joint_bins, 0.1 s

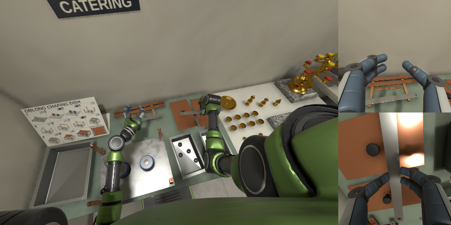R joints 21 9 87 10 -57 165, 561 -389 88, 0 0 -100, -99 15 0, 18, tips 0 -18 144, 12 17 146, -12 17 146. L joints -10 -15 112 73 -40 22, 572 67 291, 98 -15 -11, -15 -99 -1, 31, tips 0 24 145, 12 -23 146, -12 -24 146. Torso joints 739. Base. Camera 100 -18 930, 51 -13 -85, -25 -97 0

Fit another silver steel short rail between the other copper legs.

128 128 128 128 128 128 6 128 128 128 128 128 128 128 128 128 130 130 121 122 124 103 63 128 128 128 128 128 128 128 128 128 128 128 128 128
